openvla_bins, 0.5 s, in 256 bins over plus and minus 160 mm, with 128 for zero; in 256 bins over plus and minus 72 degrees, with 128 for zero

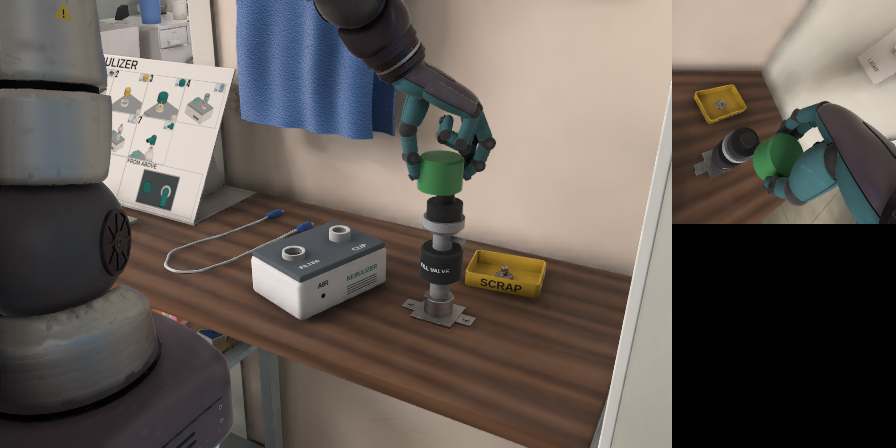R 127 -69 785, 1 92 40, 99 -6 12, 46, tips 15 16 124, 25 77 125, 6 77 125, -10 43 56, -22 42 51. Base. Camera 489, -1 -91 -41

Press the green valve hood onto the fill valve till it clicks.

135 143 155 128 122 126 84 128 128 128 128 128 128 128 128 128 128 128 128 128 128 128 128 128 128
